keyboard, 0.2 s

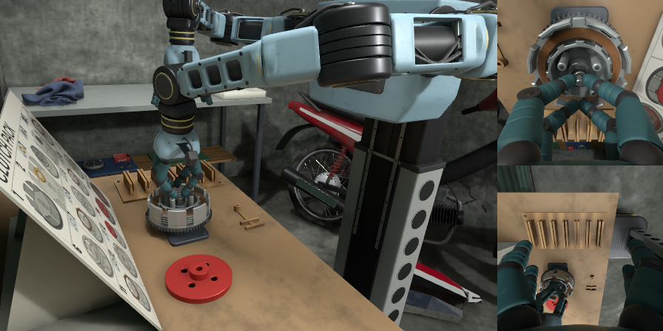R -158 181 881, 0 100 -1, 87 0 50, 112, tips 19 -66 131, 19 66 131, -19 66 131, -19 -66 131. L -133 316 650, -7 99 14, -88 0 -48, 5, tips 19 10 131, 19 -12 131, -19 -8 130, -19 5 131. Base. Camera 391, 2 37 93, 100 -6 0

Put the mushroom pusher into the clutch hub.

L> x5 thumb 0 1 0 index 0 -3 1 middle 0 -3 1 ring 0 2 1
